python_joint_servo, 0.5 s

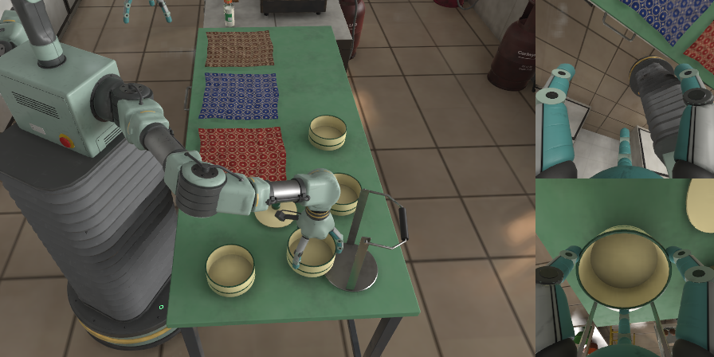R joints 78 124 -99 85 -106 86 126, 47 -732 883, 0 0 -100, 98 -20 0, 126, tips 0 -72 148, 60 34 148, -62 35 147. L joints 119 21 -98 83 -104 118 -68, 507 90 1141, 0 0 -100, 0 -100 0, 142, tips 0 82 147, 71 -41 147, -71 -41 147. Torso joints 347. Base. Camera -576 -898 1847, 61 29 -74, 44 -90 1
right.servo_j([1.367, 2.167, -1.726, 1.490, -1.854, 1.494, 2.195])
right.gripper.move(0.126)
right.move_thumb(0.000, -0.072, 0.148)
right.move_index(0.060, 0.034, 0.148)
right.move_middle(-0.062, 0.035, 0.147)
left.servo_j([2.070, 0.373, -1.704, 1.456, -1.815, 2.067, -1.191])
left.gripper.move(0.142)
left.move_thumb(0.000, 0.082, 0.147)
left.move_index(0.071, -0.041, 0.147)
left.move_middle(-0.071, -0.041, 0.147)
torso.move(0.347)
base.move(0.000, 0.000, 0.000)

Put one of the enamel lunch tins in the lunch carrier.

right.servo_j([1.384, 2.026, -1.740, 1.215, -1.820, 1.524, 2.040])
right.gripper.move(0.111)
right.move_thumb(-0.002, -0.058, 0.149)
right.move_index(0.034, 0.024, 0.150)
right.move_middle(-0.032, 0.019, 0.149)
left.servo_j([2.071, 0.374, -1.704, 1.457, -1.814, 2.067, -1.191])
